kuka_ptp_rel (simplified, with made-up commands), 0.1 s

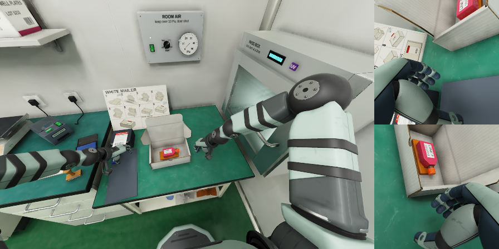R joints 131 21 18 116 8 3 -47, 469 -150 913, -13 -11 -99, 78 60 -17, 44, tips 13 11 104, 17 68 105, 3 68 105, -11 69 102. L joints 120 45 18 102 -2 1 -83, 537 266 879, 13 6 -99, -74 67 -6, 63, tips 13 -2 104, 18 -77 105, 3 -77 105, -10 -77 102. Torso joints 757. Base. Camera 135 -13 1492, 69 -12 -72, -17 -99 0

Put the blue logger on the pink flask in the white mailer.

R: GRIP(44.0)
L: PTP_REL {A1 -0.77, A2 -0.25, A3 -0.58, A4 -2.66, A5 -1.72, A6 -3.92, A7 -3.17}
L: GRIP(62.9)
